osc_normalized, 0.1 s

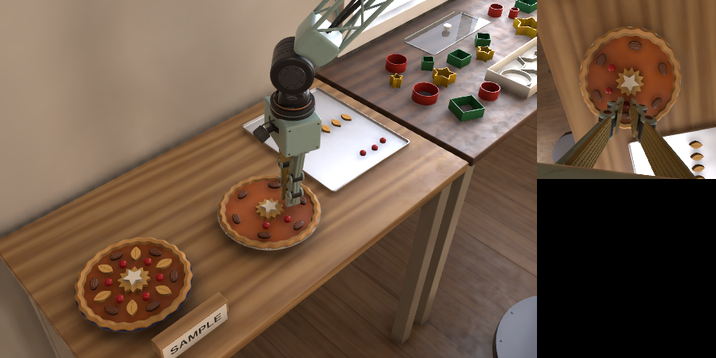R 605 -627 71, 0 0 -100, -35 -94 0, 15. Camera 1292 67 998, -49 -55 -67, -74 67 -1

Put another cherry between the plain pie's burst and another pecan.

[-0.001, 0.001, -0.019, 0.000, 0.000, 0.000, 0.85]
